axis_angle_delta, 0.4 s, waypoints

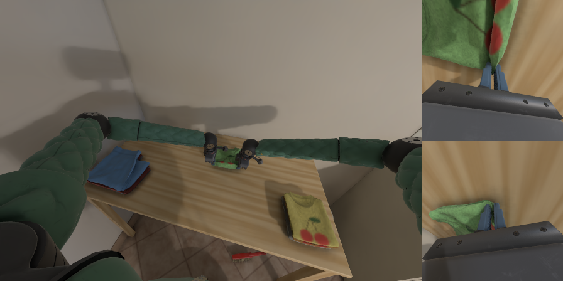R 752 4 829, 13 20 -97, -99 -6 -14, 8. L 746 164 829, 14 -9 -99, -99 1 -14, 7. Base. Camera 149 23 1555, 73 19 -66, 25 -97 0

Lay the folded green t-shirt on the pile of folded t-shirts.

right position: 2.9 0.0 15.5; rotation: -0.05 0.96 -0.28 6.3; gripper: 0.6
left position: 3.1 -0.1 15.4; rotation: 0.00 1.00 0.02 6.0; gripper: 0.7
base: 0.0 0.0 0.0
